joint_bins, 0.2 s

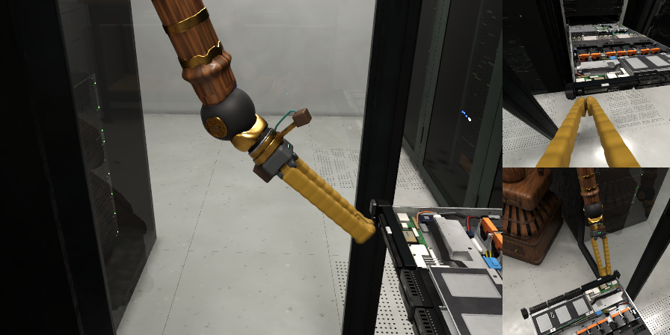R joints -64 42 116 41 -32 154, 550 822 726, 62 46 -64, 66 -75 10, 0. Camera 957 196 1190, -68 60 -43, 66 75 -1

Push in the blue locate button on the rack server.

128 129 126 129 129 127 0
